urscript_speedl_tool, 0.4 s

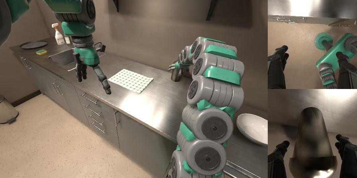R 362 490 867, 16 69 71, -98 0 22, 126, tips 0 -73 145, 12 72 147, -12 72 146. L -153 274 376, 0 100 0, 82 0 -58, 126, tips 0 75 145, 12 -74 147, -12 -74 147. Camera 593, 0 63 78, 100 0 0

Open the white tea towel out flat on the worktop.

speedl(in_tool([0.067, 0.003, -0.142, 0.00, 0.00, 0.00]), a=5) # right
rq_move(0) # right
set_thumb([0.000, 0.000, 0.000]) # right
set_index([0.000, 0.000, 0.000]) # right
set_middle([0.000, 0.000, 0.000]) # right
speedl(in_tool([0.000, 0.000, 0.000, 0.00, 0.00, 0.00]), a=5) # left
rq_move(0) # left
set_thumb([0.000, 0.000, 0.000]) # left
set_index([0.000, 0.000, 0.000]) # left
set_middle([0.000, 0.000, 0.000]) # left
